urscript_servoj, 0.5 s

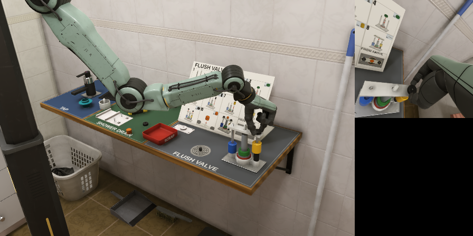R joints 41 27 79 19 -74 -31, 628 -365 166, 0 1 -100, 99 -17 0, 9, tips 12 35 147, 21 73 150, 8 54 75, -13 52 68. Torso joints 825. Base. Camera -185 -1135 802, 46 75 -47, 84 -55 -6
servoj([0.7141, 0.4758, 1.3788, 0.3376, -1.2959, -0.5413])
rq_move(235)
set_thumb([0.012, 0.035, 0.147])
set_index([0.021, 0.073, 0.150])
set_middle([0.008, 0.054, 0.075])
set_ring([-0.013, 0.052, 0.068])
set_torso([0.825])
set_base([0.000, 0.000, 0.0000])

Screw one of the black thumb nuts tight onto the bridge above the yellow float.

servoj([0.7103, 0.4715, 1.3894, 0.3111, -1.2927, -0.5037])
rq_move(255)
set_thumb([0.014, 0.037, 0.148])
set_index([0.023, 0.073, 0.151])
set_middle([0.008, 0.053, 0.076])
set_base([0.000, 0.000, -0.0005])
